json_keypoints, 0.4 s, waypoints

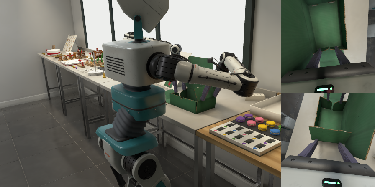R 474 -61 94, 0 46 -89, 100 1 0, 90. L 477 187 81, 1 -10 -99, -100 0 -1, 59. Base. Camera -600 -1045 582, 51 81 -30, 83 -55 -6
{"right": {"points": [474.5, -116.2, 200.4, 419.7, -61.8, 93.5, 529.2, -61.2, 93.7]}, "left": {"points": [475.6, 199.1, 200.7, 437.7, 186.4, 80.8, 516.9, 186.8, 81.9]}, "base": [0.0, 0.0, 0.000]}

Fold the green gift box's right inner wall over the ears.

{"right": {"points": [473.5, -68.9, 194.6, 418.9, -38.8, 78.3, 528.4, -38.2, 78.6]}, "left": {"points": [475.6, 200.6, 192.5, 435.9, 188.2, 73.1, 515.5, 188.6, 73.1]}}
